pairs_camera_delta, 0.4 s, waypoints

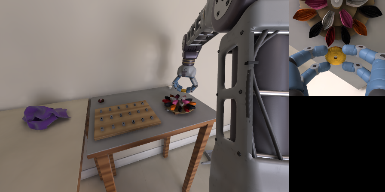R 223 -30 669, 1 88 48, -90 -21 39, 25, tips 18 -23 130, 18 18 131, -18 17 130, -18 -21 132. Base. Head -19 28. Camera 344, 0 -88 -47

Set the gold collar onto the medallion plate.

position x=-35 y=+23 z=-66 grip=-15 thumb thumb_x=+0 thumb_y=+1 thumb_z=-1 index index_x=+0 index_y=-5 index_z=-3 middle middle_x=+0 middle_y=-4 middle_z=-2 ring ring_x=+0 ring_y=+7 ring_z=-3 | base forward=+0 left=+0 turn_left=+0.0
